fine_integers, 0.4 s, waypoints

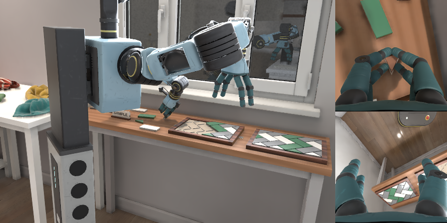R 353 -312 275, 0 0 -100, 0 100 0, 112, tips 19 -66 131, 19 66 131, -19 66 131, -19 -66 131. L 473 296 42, 0 58 -82, 91 34 24, 0, tips 19 7 130, 19 -6 130, -19 -12 131, -19 15 131. Base. Camera -346 -1018 506, 51 81 -28, 85 -53 3
35295,-31204,27454,-9,-31394,-33,11170,1856,-6590,13113,1857,6574,13120,-1857,6573,13120,-1857,-6576,13119,47308,29607,4210,-14598,-22897,-7277,0,1871,738,13015,1857,-566,13043,-1857,-1191,13083,-1857,1473,13145,0,0,0

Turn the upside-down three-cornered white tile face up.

35289,-31194,27455,-10,-31402,-16,11170,1856,-6583,13117,1857,6567,13123,-1857,6567,13123,-1857,-6567,13123,47046,29995,3981,-15571,-26532,-6117,0,1871,492,12918,1857,-145,12846,-1857,-691,12905,-1857,853,12902,4,-2,1
